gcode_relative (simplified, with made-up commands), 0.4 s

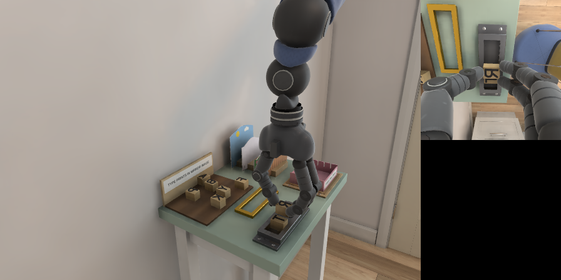R 513 -30 54, 0 -2 -100, -99 -11 0, 24, tips 0 -24 176, 15 24 178, -15 23 178. Camera 215 443 409, 69 -63 -36, -69 -72 -5

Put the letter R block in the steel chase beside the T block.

G91 G1 X0.2 Y-0.4 Z-13.6 A-0.2 B-0.5 C0.0 S9.7
